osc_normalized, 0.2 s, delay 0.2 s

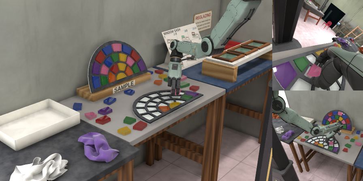R 518 -210 55, 3 -5 -100, -33 94 -6, 44, tips 20 24 149, 31 85 150, 8 88 150, -13 52 68. Base. Camera -359 1708 927, 48 -79 -39, -86 -52 1

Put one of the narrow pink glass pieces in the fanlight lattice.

[-0.003, -0.001, -0.020, -0.007, 0.001, -0.006, 0.50, 0.000, 0.000, 0.000, 0.000, 0.000, 0.000, 0.000, 0.000, 0.000, 0.000, 0.000, 0.000, 0.000, 0.000, 0.000]
